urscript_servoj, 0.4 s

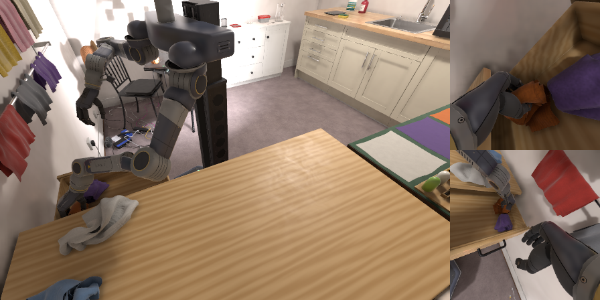R joints 67 85 -91 132 61 -65 43, 386 -150 932, 0 0 -100, 90 44 0, 40, tips 15 19 124, 21 74 125, 4 75 125, -13 75 122, -28 77 109. L joints 24 57 -96 66 25 -51 51, 600 100 700, 3 16 -99, -98 20 0, 12, tips 16 -35 123, 21 -62 125, 4 -61 125, -13 -58 122, -28 -59 109. Torso joints 530. Base. Camera 377 834 1449, -42 -61 -67, -81 59 -3
servoj([1.1687, 1.4816, -1.5816, 2.3001, 1.0706, -1.1276, 0.7555]) # right
rq_move(148) # right
set_thumb([0.015, 0.019, 0.124]) # right
set_index([0.021, 0.074, 0.125]) # right
set_middle([0.004, 0.075, 0.125]) # right
set_ring([-0.013, 0.075, 0.122]) # right
set_little([-0.028, 0.077, 0.109]) # right
servoj([0.4223, 0.9973, -1.6705, 1.1493, 0.4390, -0.8922, 0.8852]) # left
rq_move(224) # left
set_thumb([0.016, -0.035, 0.123]) # left
set_index([0.021, -0.062, 0.125]) # left
set_middle([0.004, -0.061, 0.125]) # left
set_ring([-0.013, -0.058, 0.122]) # left
set_little([-0.028, -0.059, 0.109]) # left
set_torso([0.530])
set_base([0.000, 0.000, 0.0000])

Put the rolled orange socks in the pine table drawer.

set_index([0.021, 0.073, 0.125]) # right
set_middle([0.004, 0.074, 0.125]) # right
set_ring([-0.013, 0.076, 0.122]) # right
set_little([-0.027, 0.078, 0.109]) # right
servoj([0.4458, 0.9821, -1.6795, 1.1769, 0.3893, -0.8842, 0.9160]) # left
rq_move(255) # left
set_thumb([0.016, -0.043, 0.121]) # left
set_index([0.021, -0.057, 0.124]) # left
set_middle([0.004, -0.060, 0.124]) # left
set_ring([-0.012, -0.057, 0.122]) # left
set_little([-0.028, -0.060, 0.109]) # left
set_base([0.000, 0.000, -0.0004])
